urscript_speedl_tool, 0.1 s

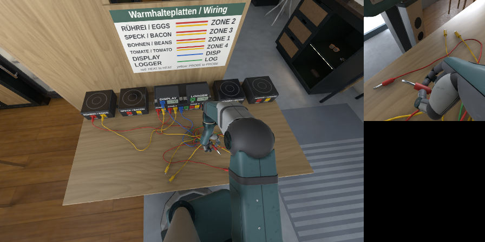R 178 722 217, 61 70 -36, -75 39 -53, 2, tips 18 34 106, 19 57 108, 6 45 62. Base. Head 73 62. Camera 1579, 0 88 47, 100 0 0

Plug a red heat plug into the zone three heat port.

speedl(in_tool([-0.020, -0.026, -0.094, 0.02, 0.46, 1.23]), a=5)
rq_move(253)
set_thumb([0.000, 0.000, 0.000])
set_index([0.000, 0.000, 0.000])
set_middle([0.000, 0.000, 0.000])
set_base([0.000, 0.000, 0.00])
set_head([0.00, 0.00])
